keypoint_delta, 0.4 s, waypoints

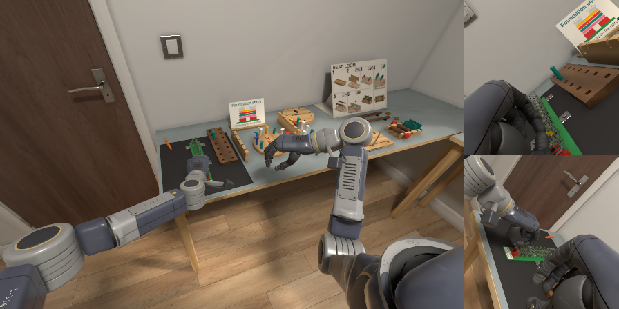R 132 426 443, -32 94 13, -87 -35 35, 14, tips 15 32 124, 21 62 126, 3 62 125, -13 62 122, -27 64 110. L -106 548 540, -3 85 53, 5 53 -85, 0, tips 18 -40 106, 19 -51 107, 6 -45 63, -10 -43 56, -22 -42 51. Base. Camera 598, 0 65 76, 100 0 0

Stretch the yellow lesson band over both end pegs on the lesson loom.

R500500500t500501500i500500500m500500500r500500500l500500500 L501514491499489518499486516t501494497i501506497m500500500r499501500l500500500 B500500500
